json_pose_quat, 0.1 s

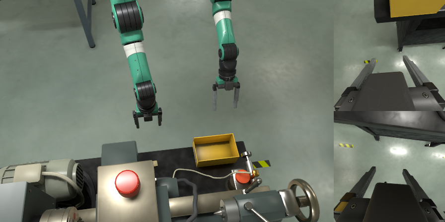R 371 -138 840, 1 0 -100, 0 -100 0, 80. L 329 200 840, 48 0 -88, 0 -100 0, 80. Base. Camera 878 -145 1816, -50 8 -86, 14 99 1
{"right": {"position": [0.371, -0.138, 0.840], "rotation": [0.001, -1.000, 0.000, -0.005], "gripper": 0.080}, "left": {"position": [0.329, 0.200, 0.840], "rotation": [0.000, 0.969, 0.000, 0.248], "gripper": 0.080}, "base": [0.000, 0.000, 0.000]}

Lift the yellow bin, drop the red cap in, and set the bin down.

{"right": {"position": [0.372, -0.138, 0.812], "rotation": [0.001, -1.000, 0.000, -0.006]}, "left": {"position": [0.329, 0.200, 0.813]}}
